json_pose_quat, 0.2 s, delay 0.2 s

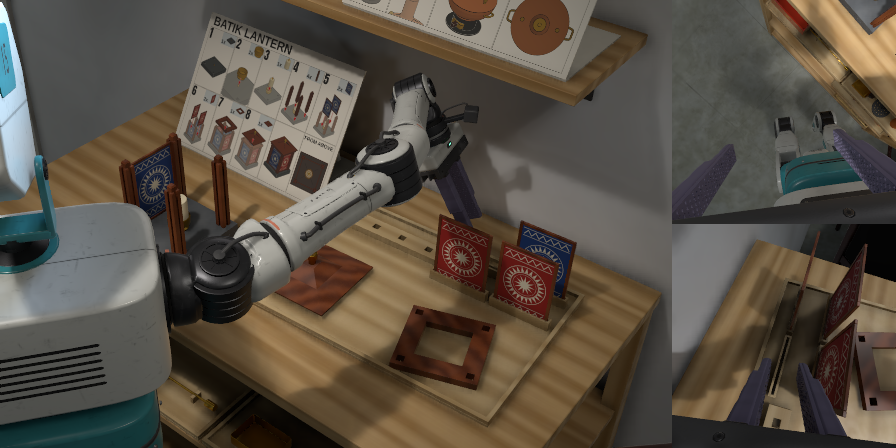R 377 -739 939, -33 -36 -87, -74 67 0, 34. L 284 112 1211, 0 0 -100, 0 -100 0, 128. Base. Camera -885 -145 1991, 76 -21 -61, -25 -97 1
{"right": {"position": [0.377, -0.739, 0.939], "rotation": [0.231, 0.394, -0.884, 0.102], "gripper": 0.034}, "left": {"position": [0.284, 0.112, 1.211], "rotation": [0.001, 1.000, 0.000, 0.000], "gripper": 0.128}, "base": [0.000, 0.000, 0.000]}

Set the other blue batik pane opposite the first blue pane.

{"right": {"position": [0.335, -0.780, 0.928], "rotation": [0.242, 0.331, -0.907, 0.090]}}
